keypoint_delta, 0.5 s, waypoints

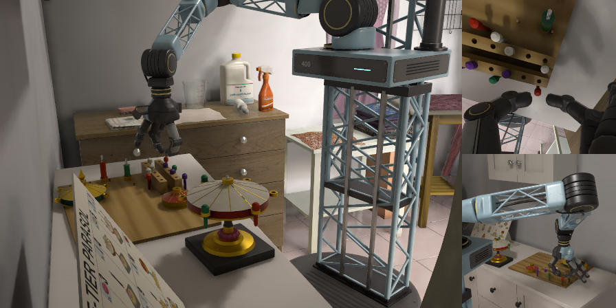R -212 415 1341, 0 100 -1, -62 1 79, 23, tips 0 -24 158, 30 124 157, 0 22 160, -30 125 157. Base. Camera 1283, -1 30 95, 100 2 0

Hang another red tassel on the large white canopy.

R501526498502500497496500504t500500500i500500500m500500500r500500500
